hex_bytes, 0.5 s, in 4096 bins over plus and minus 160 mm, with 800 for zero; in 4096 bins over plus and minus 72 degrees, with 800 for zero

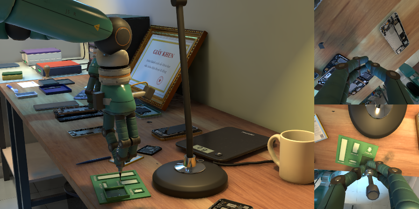R -81 305 804, 1 100 0, 57 -1 -82, 4, tips 0 -10 145, 12 9 146, -12 13 146. L -214 337 1347, -20 95 -23, -33 -29 -90, 0, tips 0 6 145, 12 -4 146, -12 -3 146. Base. Camera 391, -1 25 97, 100 2 0

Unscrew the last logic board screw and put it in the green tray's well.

7E77F78EF800800800FFF800800800800800800800800800800800800800800800FFF800800800800800800800800800800800800
